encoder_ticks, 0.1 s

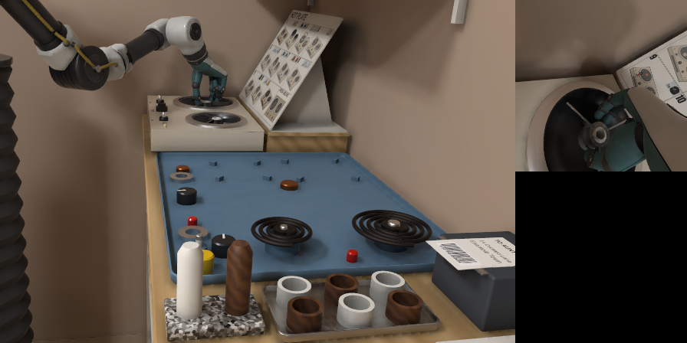R joints 38 5 70 -2 -71 9, 638 -287 67, 0 0 -100, 98 -19 0, 45, tips 15 17 124, 24 77 125, 6 77 126, -10 41 63, -22 40 57. Torso joints 423. Base. Camera -638 -1069 369, 86 41 -32, 45 -89 6
2479,2101,2848,2025,1238,2155,45,15,17,124,24,77,125,6,77,126,-10,41,63,-22,40,57,423,0,0,2048

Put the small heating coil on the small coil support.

2484,2102,2860,2026,1221,2153,45,15,17,124,24,77,125,6,77,126,-10,41,65,-22,40,58,423,0,0,2048
